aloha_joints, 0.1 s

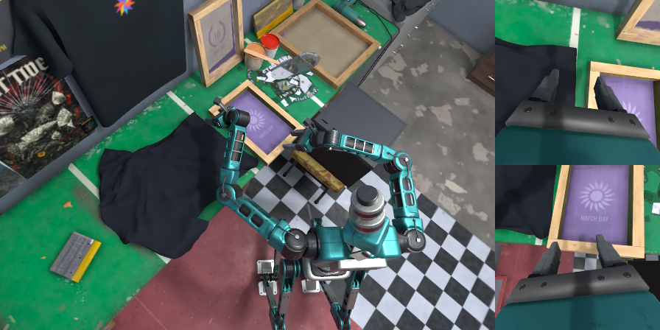R joints 98 5 -85 81 -98 57 23, 507 171 131, 36 58 -73, 85 -52 1, 68. L joints 74 49 -44 72 -145 90 45, 622 494 124, 50 43 -75, 65 -76 0, 68. Torso joints 9. Camera -128 555 1319, 39 -15 -91, -5 -99 14
[1.284, 0.851, -0.760, 1.253, -2.535, 1.571, 0.794, 0.72, 1.718, 0.079, -1.476, 1.419, -1.715, 0.995, 0.397, 0.72, 0.009]

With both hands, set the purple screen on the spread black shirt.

[1.312, 0.733, -0.833, 1.174, -2.585, 1.580, 0.893, 0.74, 1.661, 0.121, -1.472, 1.331, -1.720, 0.922, 0.289, 0.74, 0.009]
